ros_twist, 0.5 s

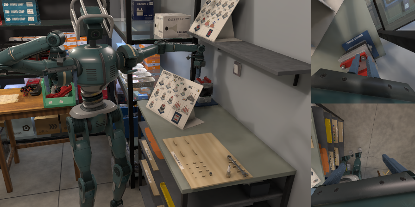R 359 -298 418, 0 0 -100, 0 -100 0, 110. L 84 798 202, 2 -1 -100, -47 88 -1, 21. Base. Camera 1545 -640 842, -75 53 -40, 58 82 1

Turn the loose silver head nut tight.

right_twist: {linear: {x: 0.000, y: 0.000, z: 0.000}, angular: {x: 0.00, y: 0.00, z: 0.00}}
right_gripper: {position: 0.110}
left_twist: {linear: {x: 0.000, y: -0.001, z: 0.000}, angular: {x: 0.00, y: 0.00, z: 0.01}}
left_gripper: {position: 0.009}
cmd_vel: {linear: {x: 0.000, y: 0.000}, angular: {z: 0.000}}
